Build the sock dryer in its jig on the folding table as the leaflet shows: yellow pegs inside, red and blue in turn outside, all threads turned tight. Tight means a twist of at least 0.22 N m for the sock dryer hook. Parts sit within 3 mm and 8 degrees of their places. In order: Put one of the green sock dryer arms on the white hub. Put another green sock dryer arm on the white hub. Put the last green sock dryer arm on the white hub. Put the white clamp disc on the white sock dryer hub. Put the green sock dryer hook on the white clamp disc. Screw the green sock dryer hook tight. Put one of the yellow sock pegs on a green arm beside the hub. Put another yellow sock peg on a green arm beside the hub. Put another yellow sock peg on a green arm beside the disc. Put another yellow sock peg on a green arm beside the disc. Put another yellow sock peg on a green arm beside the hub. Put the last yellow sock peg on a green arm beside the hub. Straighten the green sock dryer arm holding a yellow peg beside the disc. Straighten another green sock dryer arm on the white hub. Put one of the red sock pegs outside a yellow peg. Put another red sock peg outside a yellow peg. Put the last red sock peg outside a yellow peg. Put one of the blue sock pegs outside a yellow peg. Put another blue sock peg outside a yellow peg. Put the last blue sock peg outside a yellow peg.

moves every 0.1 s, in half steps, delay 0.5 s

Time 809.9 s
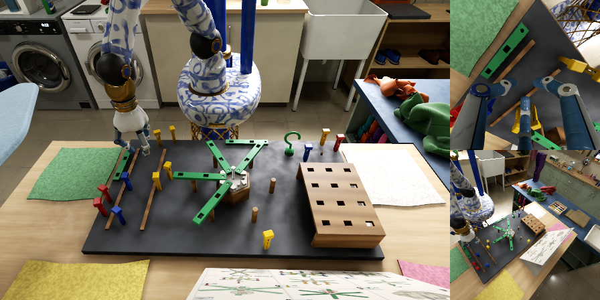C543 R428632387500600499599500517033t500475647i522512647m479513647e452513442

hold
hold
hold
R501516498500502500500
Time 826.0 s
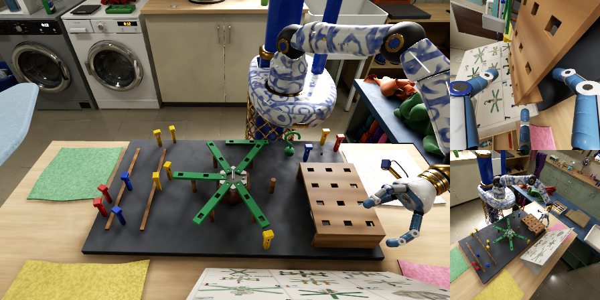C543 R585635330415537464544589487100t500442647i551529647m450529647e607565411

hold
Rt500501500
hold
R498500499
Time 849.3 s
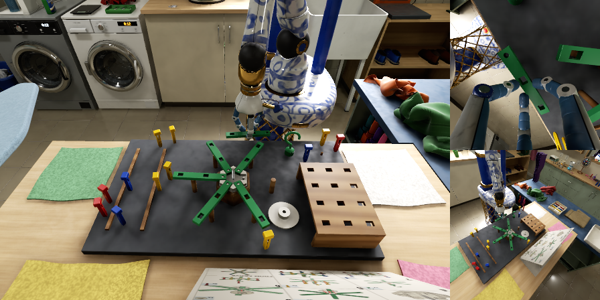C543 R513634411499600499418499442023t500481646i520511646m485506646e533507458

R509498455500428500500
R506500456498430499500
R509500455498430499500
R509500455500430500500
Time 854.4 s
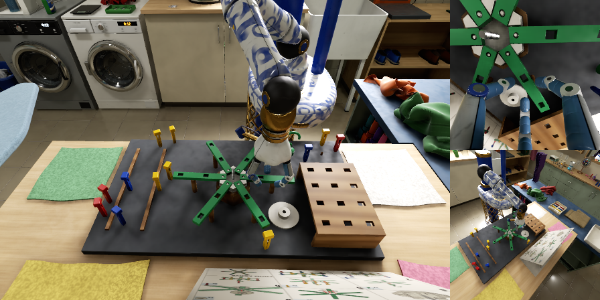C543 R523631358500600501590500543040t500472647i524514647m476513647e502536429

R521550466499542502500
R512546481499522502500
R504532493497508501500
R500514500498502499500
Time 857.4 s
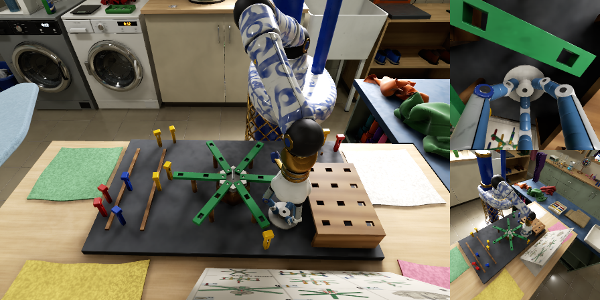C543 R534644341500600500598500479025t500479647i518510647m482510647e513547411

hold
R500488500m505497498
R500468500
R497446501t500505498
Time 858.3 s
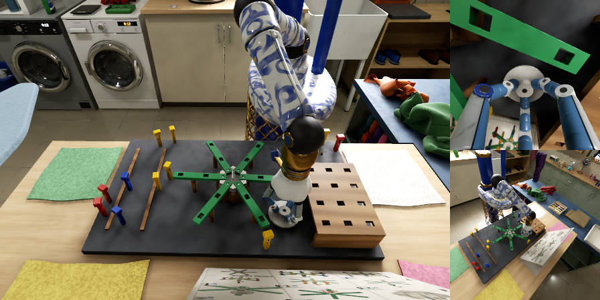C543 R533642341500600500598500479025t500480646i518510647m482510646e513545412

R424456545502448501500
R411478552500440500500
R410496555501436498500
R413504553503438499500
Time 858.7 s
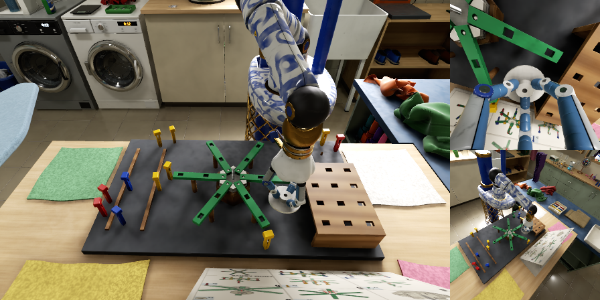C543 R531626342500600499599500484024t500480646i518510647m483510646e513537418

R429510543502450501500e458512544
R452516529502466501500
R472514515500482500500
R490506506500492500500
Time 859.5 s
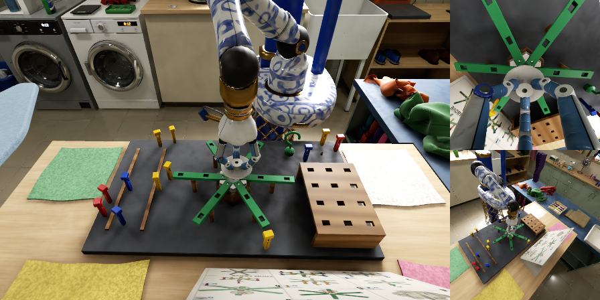C543 R503617360500600500586500551024t500480647i518510647m483510646e496535439

R504512502504500506500
R503516499502500505500
R500518500
R500526500
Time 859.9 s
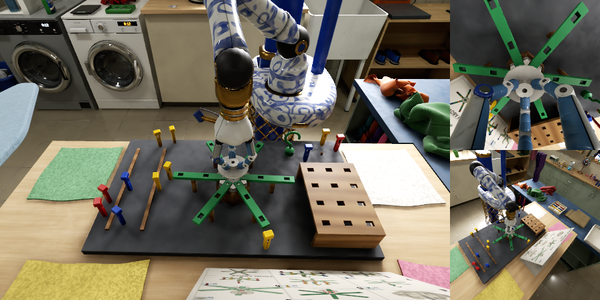C543 R500619361500600500583500556024t500480647i518510647m483510646e496536439

R502532501
R502530501
R500522500
R500512500
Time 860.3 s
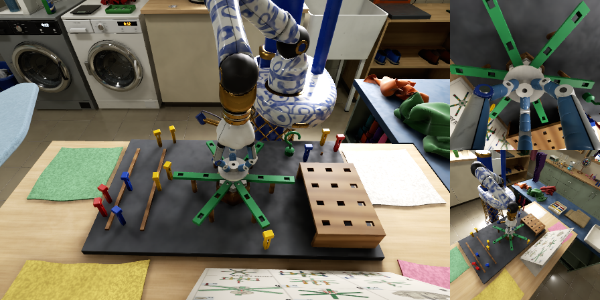C543 R501621361497600501583502556024t500480647i518510647m483510646e496536438

hold
hold
hold
Rt500505498i495496498m504497499
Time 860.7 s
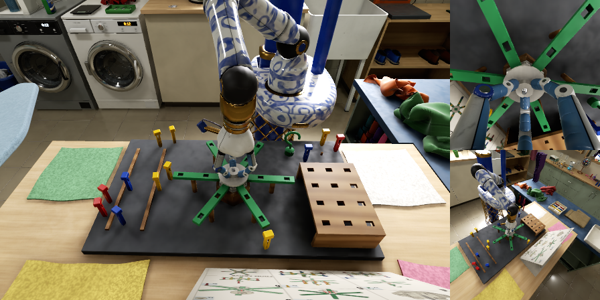C543 R501628361497600502583502556024t500480647i517510647m483510646e496538437

Rt500502499i498499499m501499499
Rt500499500i501500500m499500500
Rt500499500i501501500m499501500
Rt500498500i502501500m498501500
Rt500498500i502501500m498501500
Rt500494500i506503500m494503500
Rm493504501
Ri504502500m493504501
Rm494504501
R500498500t500498500i502501500m493504501
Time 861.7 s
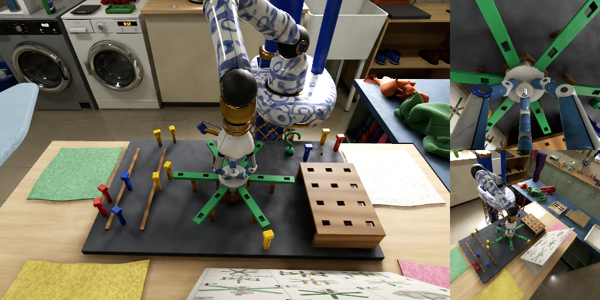C543 R501628361497600501583502556028t500478647i519511647m481511646e495538436

R504480502500502500500t500495500i504503500m491505501
R508460506500506500500m492505500
R529450523500522500500m499501500
R550452543498538499500m503498500e530446538
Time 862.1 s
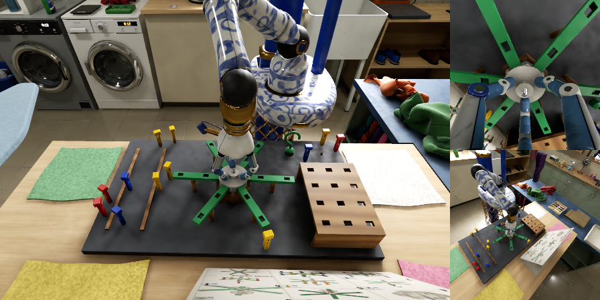C543 R501628361497600501583502556039t500472647i524514647m476513646e495538436

R571470560498554499500e540440545
R581492570498564499500
R589504573499568497500
R592506575499568497500
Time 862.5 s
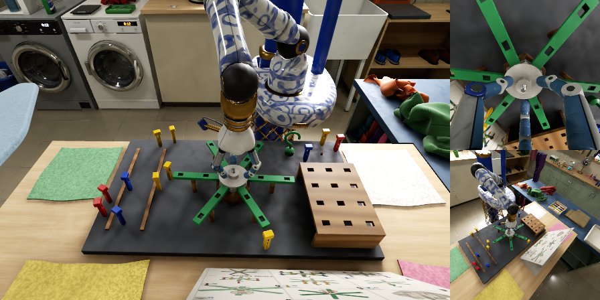C543 R501624362497600501584502554051t500468647i527516647m468518647e496536438

R591504577500568496500
R589504576502568496500
R585506572502566496500
R579504566499560497500
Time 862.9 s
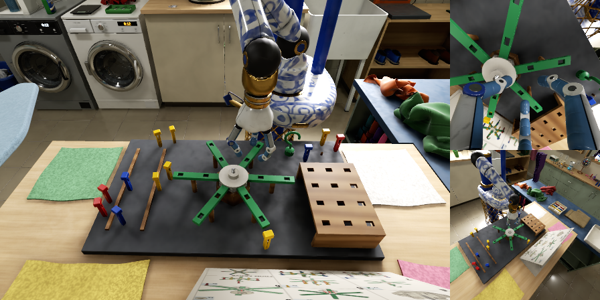C543 R515618373497600500598503521050t500467647i528517647m471517647e505523446

R560504550499546497500
R538504535502530496500e541488516
R517502515502514496500e513496506
hold
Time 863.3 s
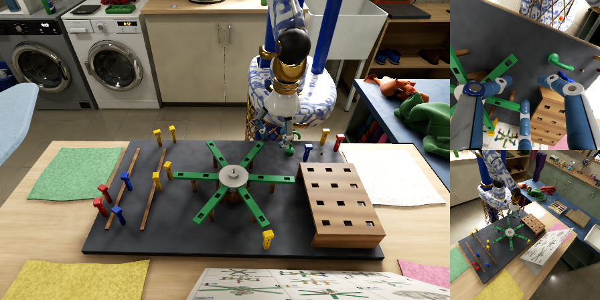C543 R534619388498600500596502472050t500467647i528517647m471517647e523511454

hold
R500500500
hold
R502508501500490500500
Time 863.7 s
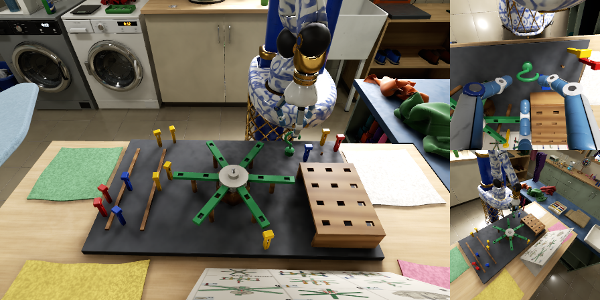C543 R547620399499600499581500442050t500467647i528517647m471517647e539505461

R502518501500480500500
R502534501500480500500
R502548501501488498500
R502558501501494498500
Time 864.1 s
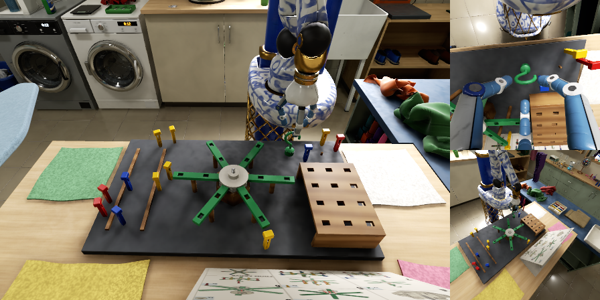C543 R548621400500600500580500440050t500467647i528517647m471517647e540505461

R502560501t500503500i497498500m503498500
R502552501t500506500i495497500m505497500
R502542501
R500534500t500504499i495497499m505498499
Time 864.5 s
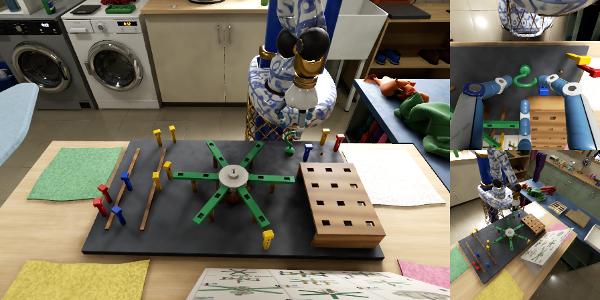C543 R548624400500600500586500449050t500467647i528517647m471517647e535506458

R500528500t500501500i499499500m502499500
R500524500
R501522503
R501514503
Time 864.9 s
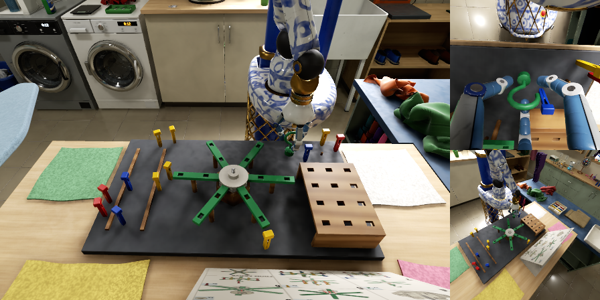C543 R548637400501600500587500451045t500470647i526515647m473515647e527511447

hold
hold
Rt500503500i497498500m503498500
Rt500505500i495497500m505497500
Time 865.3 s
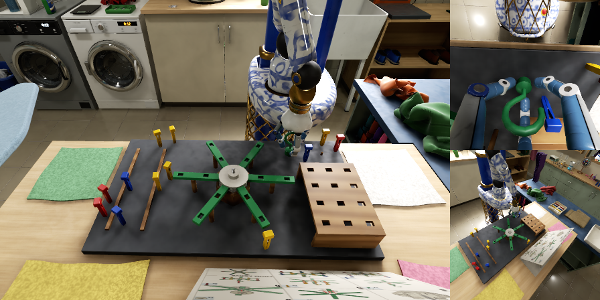C543 R548643400501600500587500451037t500473647i523513647m477513647e526514441

Rt500506500
Rt500506500i495497500m505497500
Rt500501500i495497500m501499500
Ri495497499
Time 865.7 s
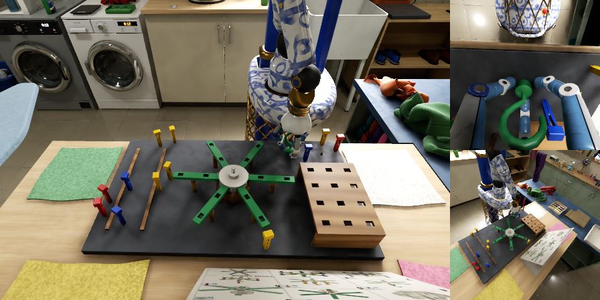C543 R548645400500600500587500451038t500473647i523513647m477513647e526515439

Ri495497500
Rt500506498i496498498m506496497
Rt500510497i492496496m512494495
Rt500511496i491495494m513493494
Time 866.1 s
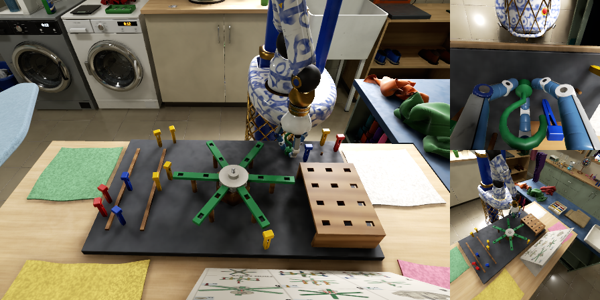C543 R548645400500600500587500451028t500478647i518510647m480511647e526515439

Ri491494495
hold
Ri491494495m512492495
Ri490494495
R500500500t500510496i490493495
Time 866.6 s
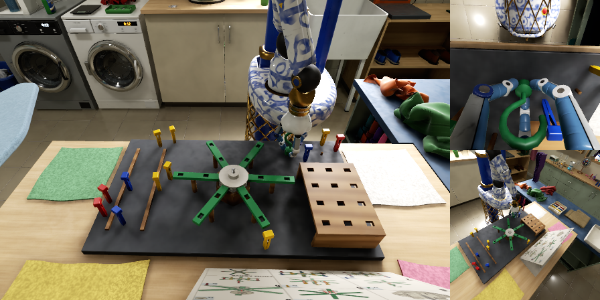C543 R548645400500600500587500451024t500479647i515509647m481511647e526515439

R500496500m512492494
R499478497500498500500i489493494m513491493
R494458495500492500500
R479440483500476500500t500511495i488492494e486486551
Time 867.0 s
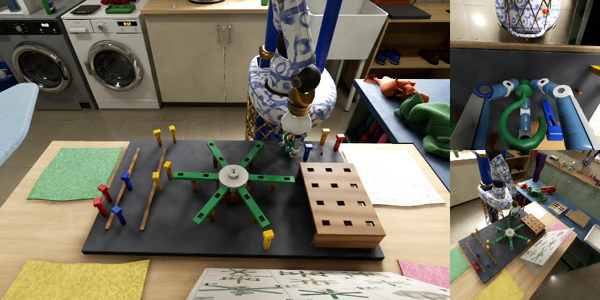C543 R548645400500600500587500451023t500480647i515509646m482511647e526515439

R465430471500460500500t500512495i487492493m514490493e474492552
R454442462500444500500
R448458456500432500500
R444472452500428500500
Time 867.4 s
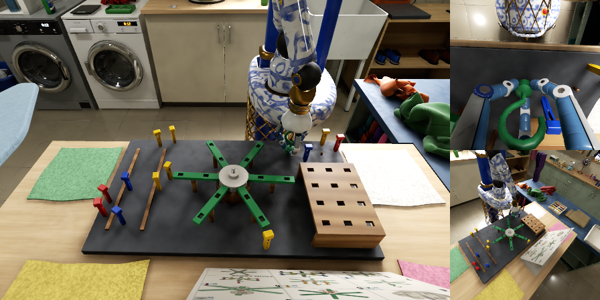C543 R548642400500600500588500452023t500480647i515509646m482511647e526514441

R443480453500428500500
R445484454500428500500
R445484454499428502500
R445484454497428501500
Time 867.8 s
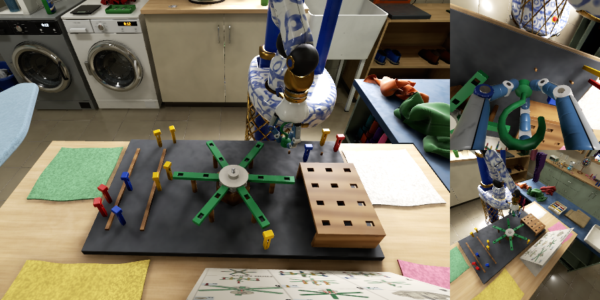C543 R541629394500600500598500482023t500480647i515509646m482511647e522512450

R445482453497430501500
R445482454499430502500
R445484454499428502500e456548485
R445484454499428502500e460550482
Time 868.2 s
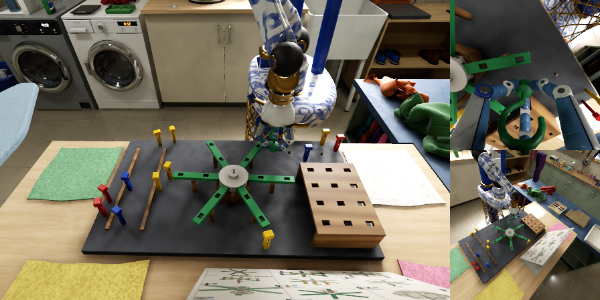C543 R530625385501600501596499528023t500480647i514509646m482511647e509519450

R445484454499430502500e467548481
R446486455499430502500
R450492457499432502500i488491493
R462500465499446502500
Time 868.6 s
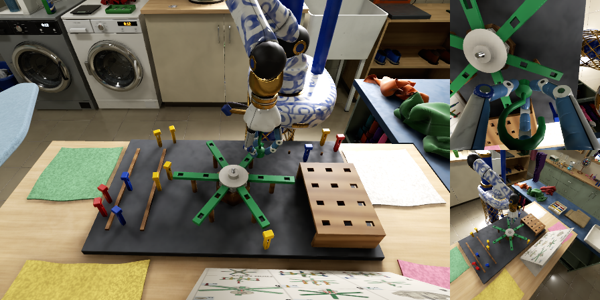C543 R518622376501600500569499572023t500480647i514509646m482511647e499528448

R473508478499466502500
R487506489500484500500
R495502497500494500500
R500500500
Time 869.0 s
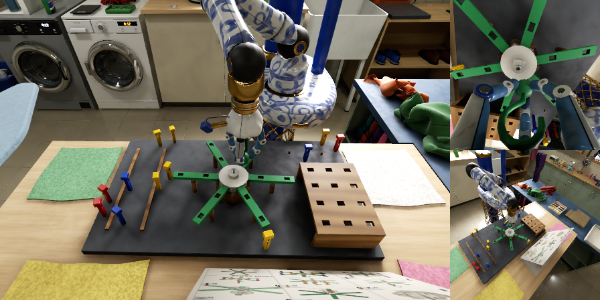C543 R505618365500600501518499598023t500480647i514509646m482511647e491539444

R502500501497500501500
hold
hold
R497502501500500496500
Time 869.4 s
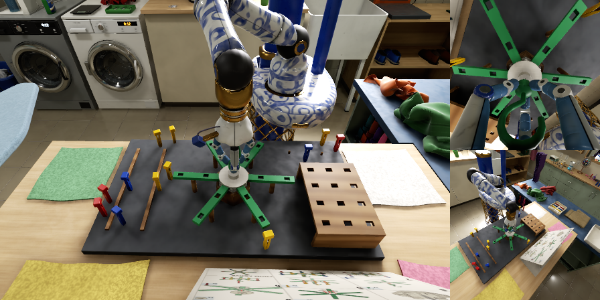C543 R500619361501600501496499600023t500480647i515508646m482511647e489544440

R496506500497500492500
R496510500
R500512500499500497500
R500514500
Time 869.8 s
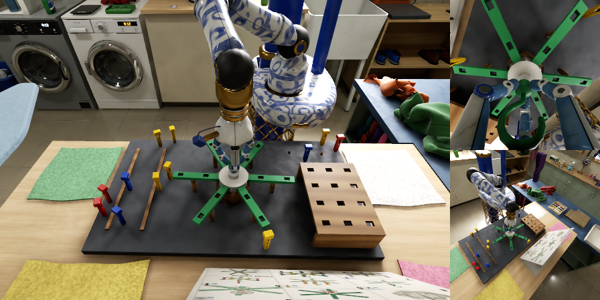C543 R500619361500600500495500600023t500480647i515508646m482511647e489544440

R500514500
hold
hold
hold
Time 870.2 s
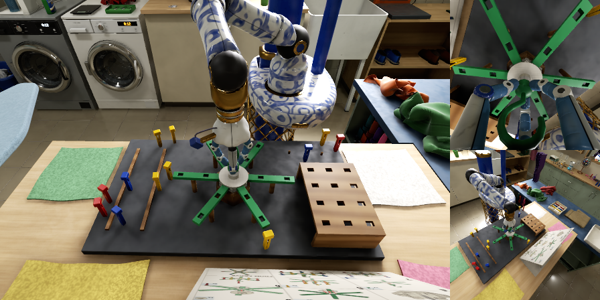C543 R500621361504600499495501600023t500480647i515508646m482511647e487546441

hold
hold
hold
hold
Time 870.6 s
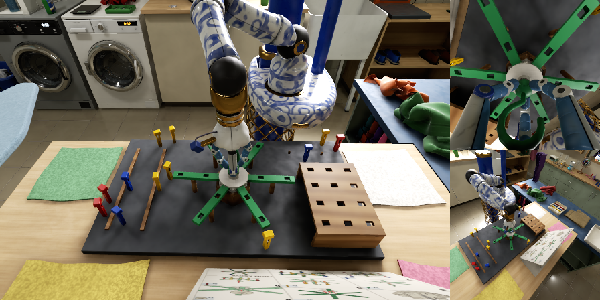C543 R500623361504600499495501600023t500480647i515508646m482511647e487547441

R500500500500524500500
R499502502502550501500
R501502503504578502500e513480497
R501502503504600500500
R501502503504610500500t500513494i489492493m513489492
R502502505504614500500
R503502504504614502500e528470494
R503500504502612501500
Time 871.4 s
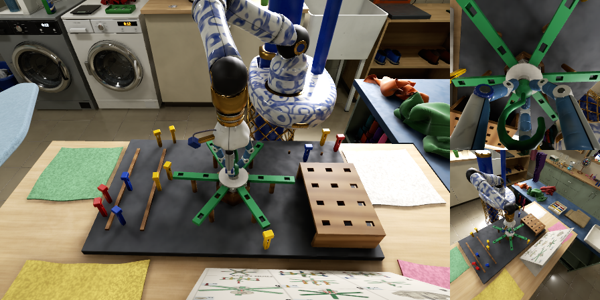C543 R500623361503600499520501598023t500480647i515508646m482511647e488545441

R504500502502612501500
R504500502502614501500
R503500499502614501500
R503500499502614501500e530482486
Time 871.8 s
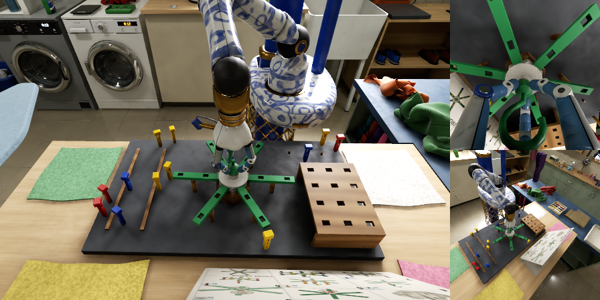C543 R500623362502600499584499554023t500480647i515508646m482511647e493538440

R503500499502614501500
R503500499500612500500
R504500497500612500500
R502500496501612498500
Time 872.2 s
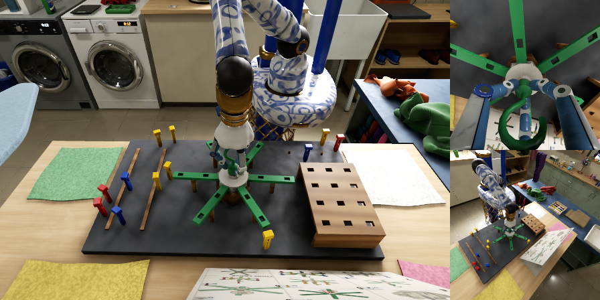C543 R501623362500600499597499475023t500480647i515508646m482511647e500532438

R502500496501614498500e524492487
R502500496500614500500
R500500496500612500500
R500500496500612500500
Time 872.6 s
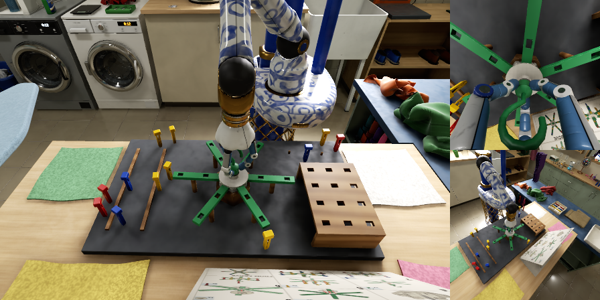C543 R501623361500600499547500412023t500480647i515508646m482511646e506528436

R500500496500612500500e523492489
R498500495499612502500
R497500496499614502500
R497500496499614502500
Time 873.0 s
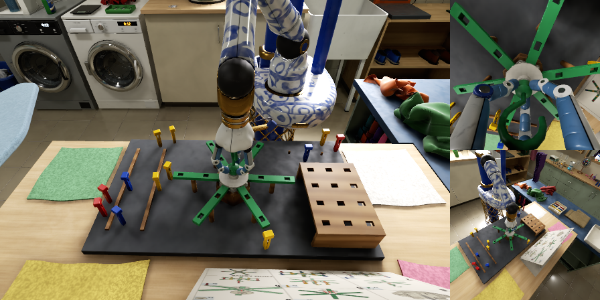C543 R501623360500600500467500406023t500480647i515508646m482511646e512525433

R496500498498612499500i489492494m513489493
R496500498498612499500e517498493
R496502500500612500500
R496500500499614502500
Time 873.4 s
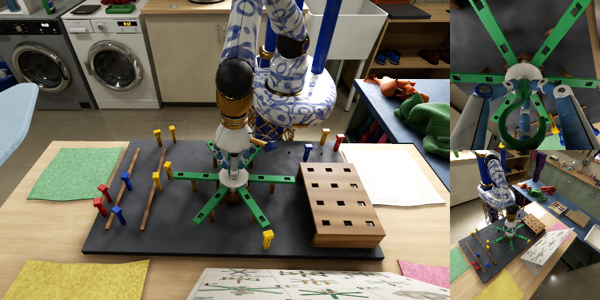C543 R501623360500600500413500450023t500480647i515508646m482511646e518524430

R497500501499614502500
R497500501500612500500
R496502503500612500500e518498491
R496502503502610501500
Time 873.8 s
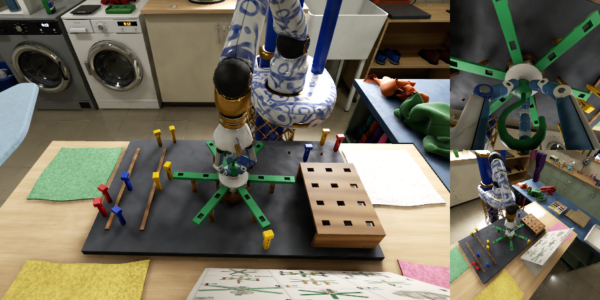C543 R500623360501600499408501540023t500480647i515508646m482510646e523523428

R498502504502590501500
R499500502499566502500t500510496i492494496m510491495
R497498501499536502500t500503499i497498499m503497499
Rt500499500i501500500m499500500
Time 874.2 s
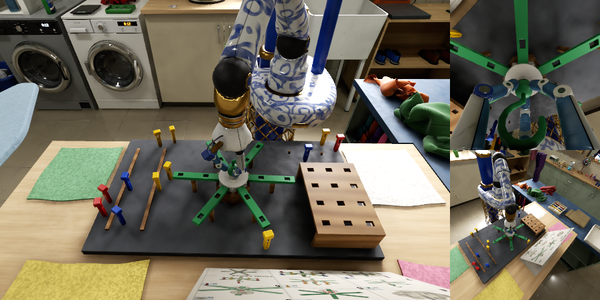C543 R500623360501600499467501594023t500480647i515508646m482511646e528522426

R498498499t500499500i501501500m499500500
Rt500498500i502501500m499500500
Rt500498499m499500499
Rt500496499i503502499m497501499
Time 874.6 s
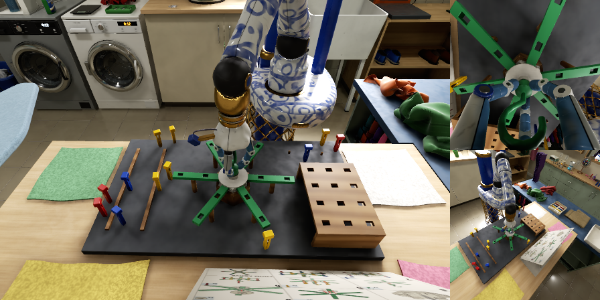C543 R500623360501600499526501597023t500479647i515508646m482511647e532521424

Rt500497500i503501500
hold
R502500501500488500500i503502500
R507500499500466500500i503502500m501500500
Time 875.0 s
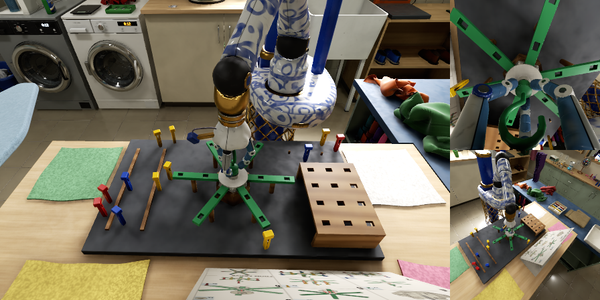C543 R500623360500600499528501596028t500477647i516510646m479512647e533521424

R508500497500436500500
R503500499500410500500
R500500500500394500500
R500500500500388500500
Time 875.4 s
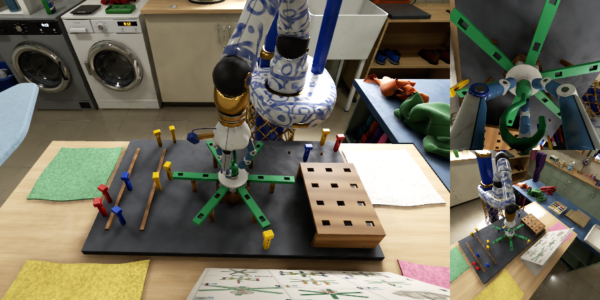C543 R500623360500600499526501596034t500474647i519511646m477513646e533521424

R500500500500388500500
R500500500500388500500
R499500502500386500500
R500500500500386500500e470504512
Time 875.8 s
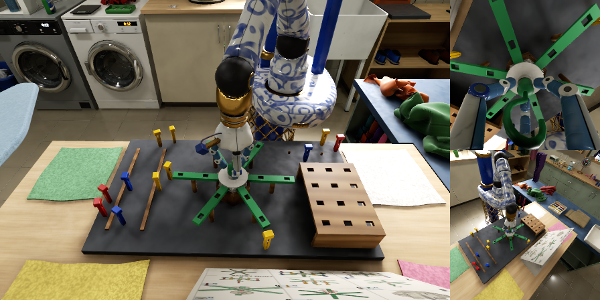C543 R501623360500600499475501597036t500474647i522513646m478513646e531521425

R500500500501388498500
R500500500501388498500
R500500500500388500500
R500500500500388500500
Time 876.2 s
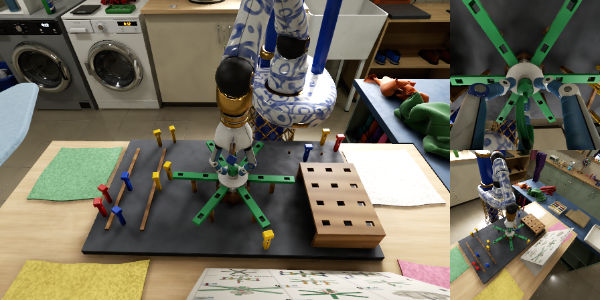C543 R501623360500600499412500547036t500474647i522513646m478513646e527521427

R499500502500386500500e469510513
R499500502500386500500
R500500500500388500500
R501500498501388498500
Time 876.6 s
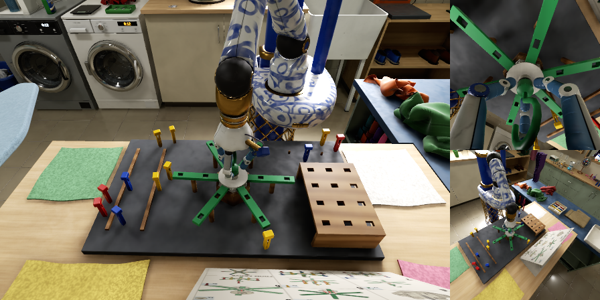C543 R501623360500600499406500467036t500474647i522513646m478513646e521522429

R500500500501388498500
R500500500500386500500
R500500500500386500500e467518513
R500500500500388500500
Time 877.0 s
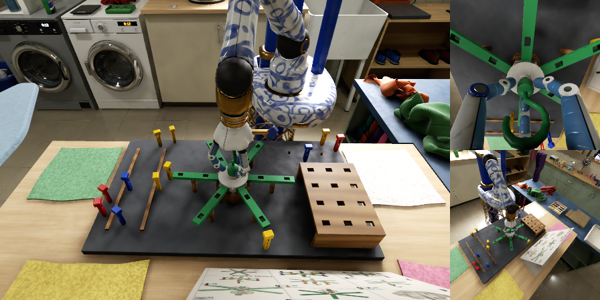C543 R500623361500600499460499408036t500474647i522513646m478513646e515524432

R498500499500388500500
R500500500500388500500
R502500501500388500500e466522510
R500500500500388500500
